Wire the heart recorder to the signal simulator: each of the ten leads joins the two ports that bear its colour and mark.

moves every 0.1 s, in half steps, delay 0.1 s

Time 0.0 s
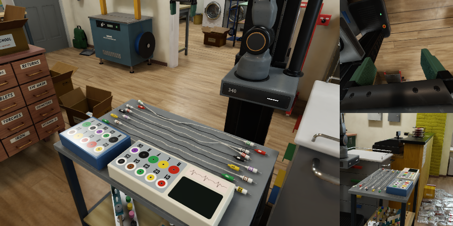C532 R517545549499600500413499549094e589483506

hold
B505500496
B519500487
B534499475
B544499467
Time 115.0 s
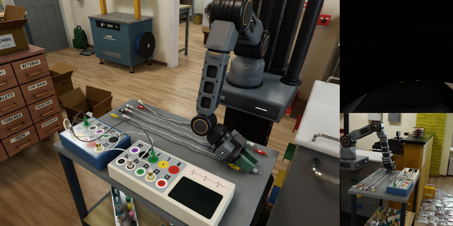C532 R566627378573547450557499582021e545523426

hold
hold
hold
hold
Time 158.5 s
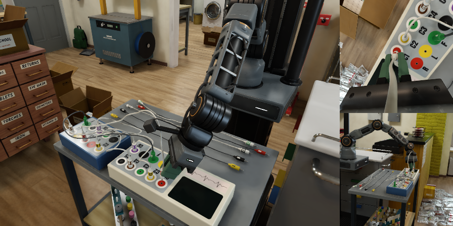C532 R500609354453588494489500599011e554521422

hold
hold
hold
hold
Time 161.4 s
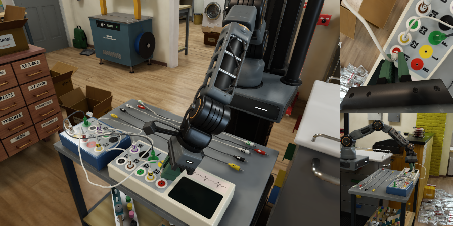C532 R500611354454589495489499599011e554522422

R500512500
R500514500
R500516500
R501520502
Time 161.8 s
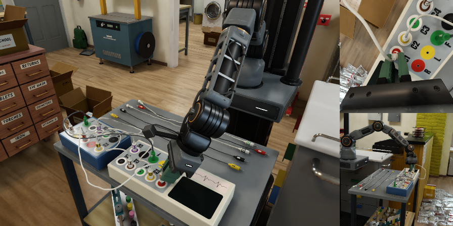C532 R500613354454588495489499599011e554523421

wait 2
R501512502
hold
R501514502502500496490
R502522503
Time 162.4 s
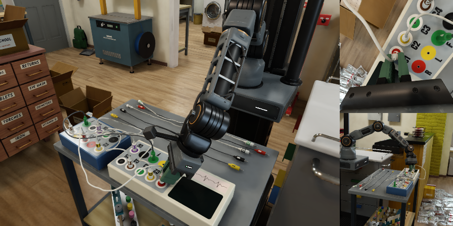C532 R500614354453588495489499599011e554524420

R503532505505500497500
R505544507507500495500
R506554508507500493500
R506556508
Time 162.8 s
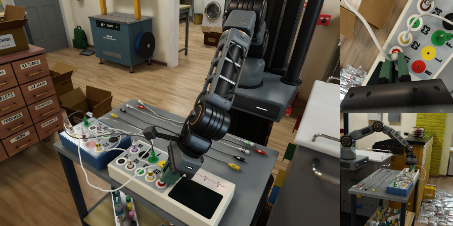C532 R500614354452588496488499599010e553525420

R506552508
R503534505503502491500
R502514503500502493500
R501510502
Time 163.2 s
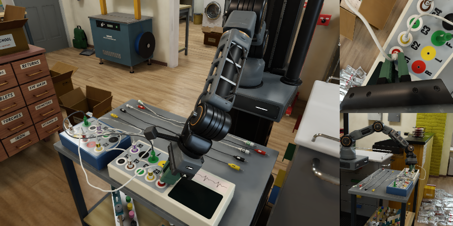C532 R500614354452588496489498599010e554525420

hold
hold
R504520502502500496500
R505532504504500495500
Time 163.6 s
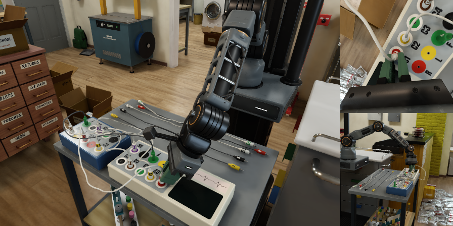C532 R500614354453588496489499599010e553524420

R507544507505500494500
R509554509507500493500
R509556509
hold
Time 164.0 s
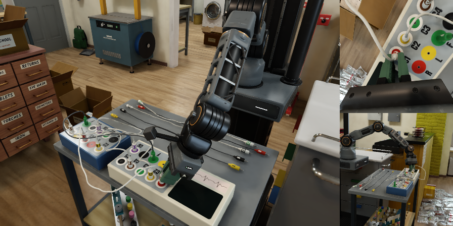C532 R500614354452588496489499599010e553525420

hold
R504556509
R501554509
hold
R501554509
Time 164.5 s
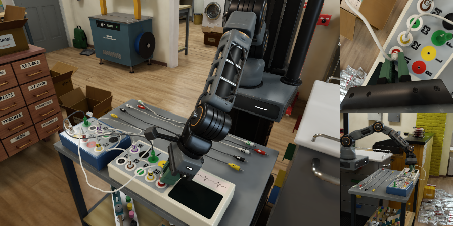C532 R500615354451587496489499599010e554525420

hold
hold
R503530505503500491500
R504510502500500493500
R503506500
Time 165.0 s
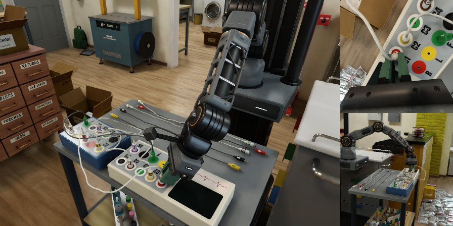C532 R500615354452588496489498599011e553525420

R503506500500500497500
hold
hold
R502518503502500496500
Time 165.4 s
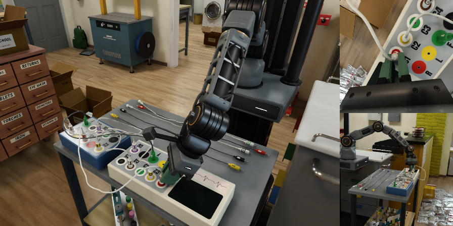C532 R500615354453588496489499599011e553525420

R499530506504500495500
R501544509505500494500
R502554510507500493500
R502548510
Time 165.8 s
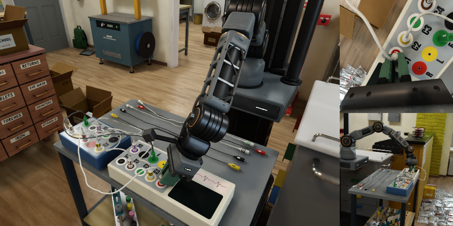C532 R500616354453588496489499599011e553526420

hold
hold
R502544510
R502524506504502495500
R500504503500502497500
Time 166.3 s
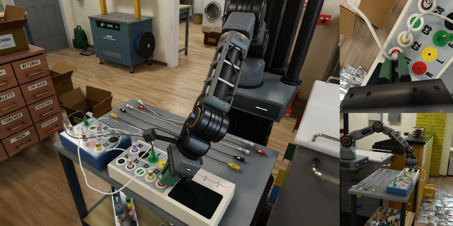C532 R500616354453588496488499599011e553526420

R500500500
R500500500500500497500
hold
hold
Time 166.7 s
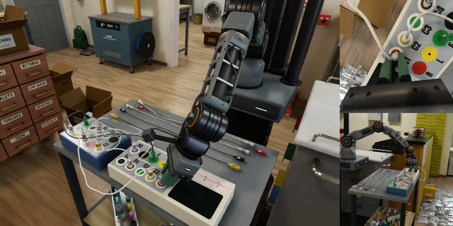C532 R499616354454589496489499599011e553525420

R500500500500500500511
hold
hold
hold
hold
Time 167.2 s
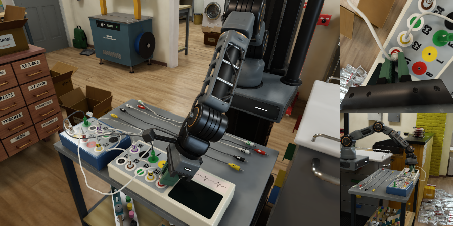C532 R499616354454589496489499599015e553525420

hold
R506480501500500497500
R517442503502500489500
R527414503502500479500
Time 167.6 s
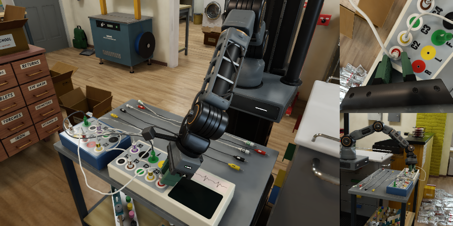C532 R500612354456590496489499599022e553524421

R529404504503500469500
R532406504504502463500
R536408509504502461500
R547424518504506461500
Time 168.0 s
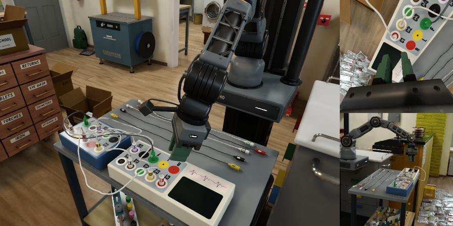C532 R506595354474596498489499599022e555515426

R558448530503512462500
R564478539502516464500
R564504543502518464500
R561522543502520464500
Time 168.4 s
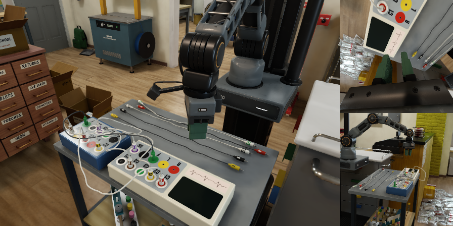C532 R520583361504600500498500600022e556508432

R559530542499520464500
R557534543498520465500
R555534544496520466500
R554536543496520466500
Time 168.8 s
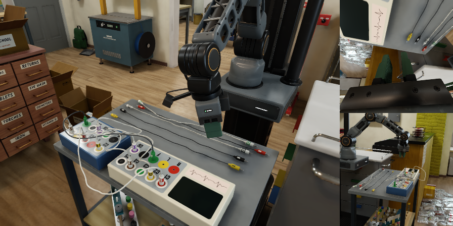C532 R532589370529596497512500599022e556504437

R553534541493520466500
R551534542492520467500
R553534544492520467500
R551536542490518468500
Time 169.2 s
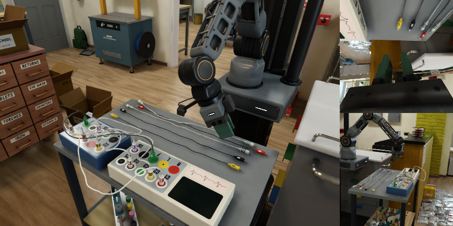C532 R544597380550585486527500596022e555501441

R550538541488518469500
R549538542488520469500
R549540542488520469500
R547544540485520469500
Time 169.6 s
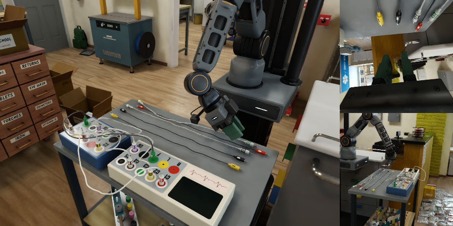C532 R555605389566570471541500591022e553501443

R546548538484520470500
R540556536484518474500
R529566528489514481500
R519554516492510489500
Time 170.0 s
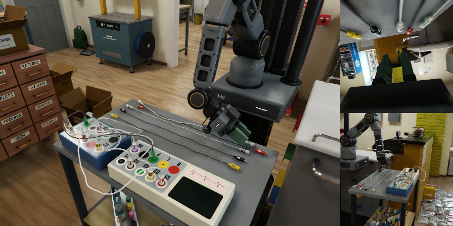C532 R563615396572553456552500585022e545508439

R509526509
R502506503499502498500
R500500500
hold
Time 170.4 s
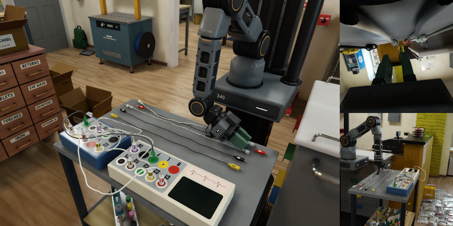C532 R566622399573547450556500583022e540515436

R500504500
R502512503500502500500
R502518503
R501518502
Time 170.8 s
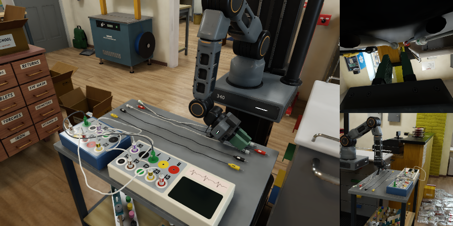C532 R566624399573547450557500582022e540516435

R500516500
R500512500
R500508500
hold
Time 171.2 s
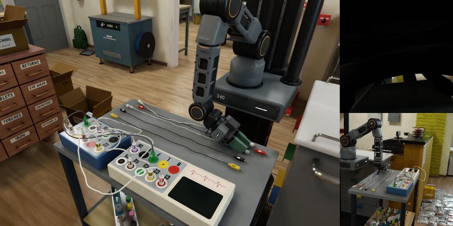C532 R566627399573547450557500582022e538519434

hold
hold
R500500500500500500486
hold
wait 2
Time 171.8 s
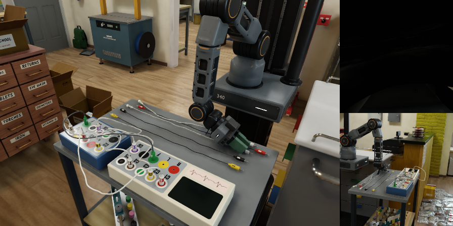C532 R566627399573547450557500582013e538520434

hold
hold
R503480505501500502496
R509446513502498503500
R513418518505494507500
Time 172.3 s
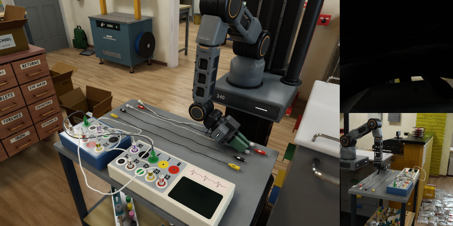C532 R566627399573547450557500582011e539518435

R511406519509486513500
R503404515511480519500
R492406510513476522500
R475412503513476522500
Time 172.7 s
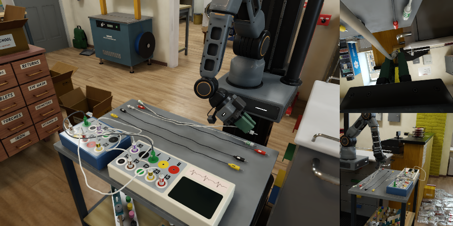C532 R568609403572555457552500586011e552499447

R458420495512476524500
R443434488511474526500
R433446484509474528500
R425460479508476526500
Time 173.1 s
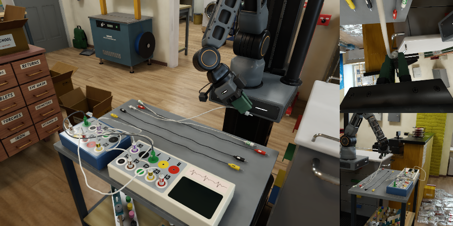C532 R560589402565573477533500594011e563489458

R421470477507476527500
R420480476507476527500
R420486473504476527500
R420492473502476528500
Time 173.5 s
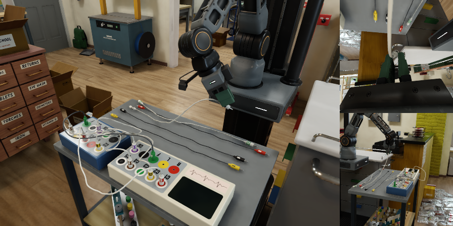C532 R545582398553584491517500598011e561491456

R421492474501476529500
R423492473501476529500
R421492474498474528500
R421494474498474528500
